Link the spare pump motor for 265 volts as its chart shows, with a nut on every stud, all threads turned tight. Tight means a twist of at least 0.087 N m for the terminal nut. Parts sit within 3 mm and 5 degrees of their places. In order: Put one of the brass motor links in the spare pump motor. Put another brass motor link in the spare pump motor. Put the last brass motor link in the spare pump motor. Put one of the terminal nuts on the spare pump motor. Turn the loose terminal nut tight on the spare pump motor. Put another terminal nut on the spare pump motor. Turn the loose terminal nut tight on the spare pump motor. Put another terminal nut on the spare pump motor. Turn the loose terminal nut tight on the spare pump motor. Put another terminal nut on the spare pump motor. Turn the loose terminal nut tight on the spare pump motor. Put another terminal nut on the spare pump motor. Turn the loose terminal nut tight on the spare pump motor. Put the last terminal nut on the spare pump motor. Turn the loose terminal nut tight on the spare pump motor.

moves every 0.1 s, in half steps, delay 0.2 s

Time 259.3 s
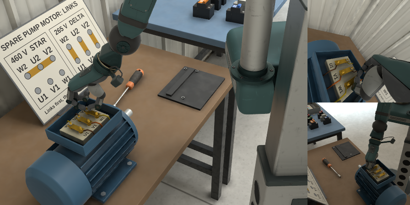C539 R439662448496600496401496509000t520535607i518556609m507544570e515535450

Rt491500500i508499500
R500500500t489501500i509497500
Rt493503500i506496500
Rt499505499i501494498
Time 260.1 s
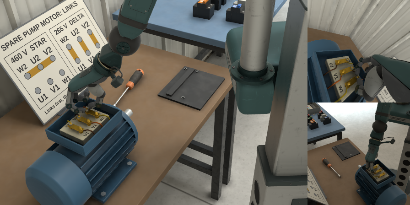C539 R439663448496600496400496509000t511537605i526554607m507544570e515535450

hold
Rt506507496i496494496
Rt506507496
Rt506508495i496494496
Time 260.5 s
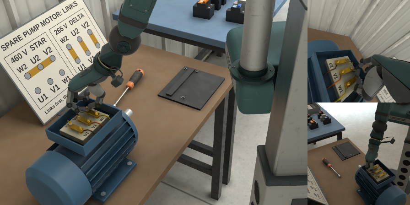C539 R439662448496600496401496509000t514536607i525554609m507544570e515535450

Rt506508495
hold
Rt505509495
Rt503499499i499502500
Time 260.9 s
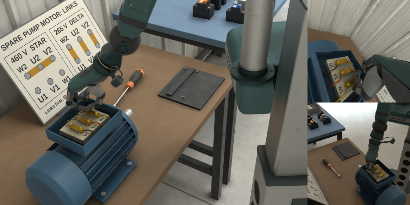C539 R439662448496600496401496509000t517536607i520556609m507544570e515535450

Rt504498499i499505500
Rt502498499
Rt498498500i502504500
Rt492499500i506500500
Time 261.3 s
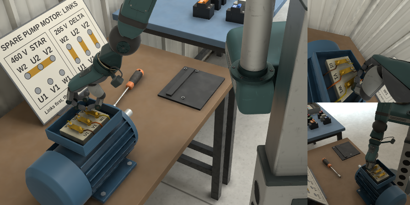C539 R439662448496600496400496509000t520535606i519557609m507544570e515535450

Rt489501500i509498500
Ri507496500
Rt496504500i503495499
Rt502507499i497492498
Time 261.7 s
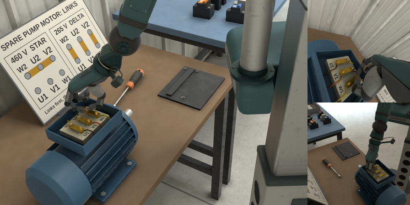C539 R439663448496600496400496509003t514534606i524560609m507544570e515535450

Rt506510497i495490496
Rt506507498
Rt506507497i496494497
Ri496494496
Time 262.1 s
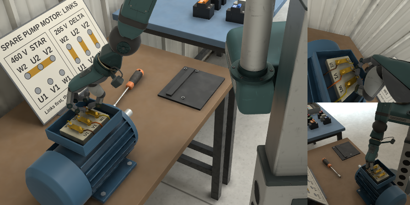C539 R439663448496600496400496509000t511537606i526554608m507544570e515535450

Rt506507496i495494496
Rt506507495
Rt506508495i496494495
Rt505508495
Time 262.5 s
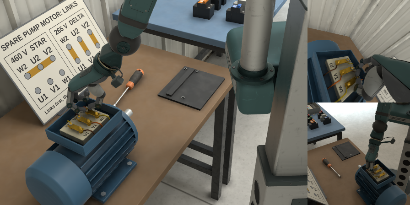C539 R439662448496600496400496509000t514536607i524554609m507544570e515535450

Ri499493496
Rt504509495
Rt503500499i499501500
Rt503499499i499504500
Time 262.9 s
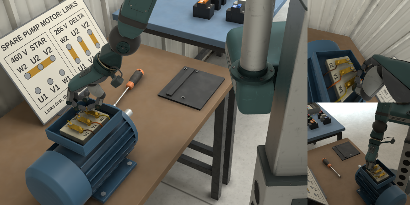C539 R439662448496600496401496509000t518536607i520556609m507544570e515535450

Rt503498499i499505500
Rt499498500i500504500
Rt494498500i504502500
Rt490500500i508499500
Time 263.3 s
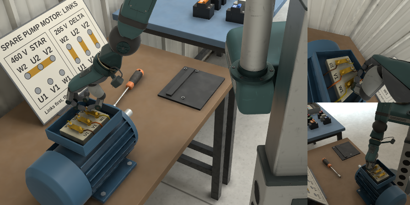C539 R439663448496600496400496509001t521535606i518559609m507544570e515535450

Rt489501500i509497500
Rt494503500i505495499
Rt500506499i500493498
Rt505509498i495491497
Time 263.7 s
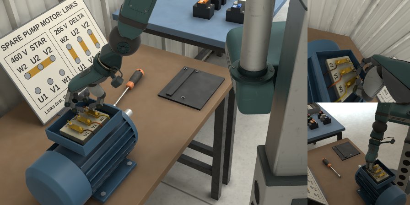C539 R439663448496600496400496509003t512534606i526559609m507544570e515535450

Rt506509497i495491496
Rt507507498i496494497
R500502500
Rt507507496i496494496
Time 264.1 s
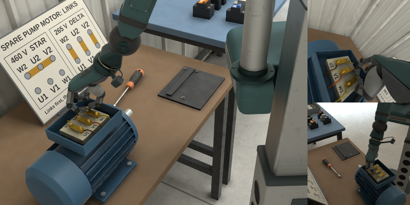C539 R439662448496600496401496509000t511537606i525554609m507544570e515535450

Rt506507496
Rt506507495i496493496
Rt506508495
Rt506508495
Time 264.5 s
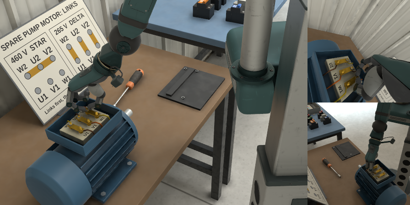C539 R439662448496600496401496509000t515536607i523555609m507544570e515535450

hold
hold
Rt503499499i499503500
Rt504498499i499505500
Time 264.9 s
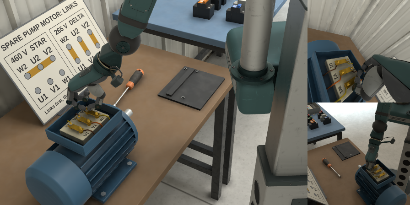C539 R439662448496600496401496509000t518535607i519555609m507544570e515535450

Rt502498499
Rt497498500i503504500
Rt491500500i507500500
Rt489501500i509497499
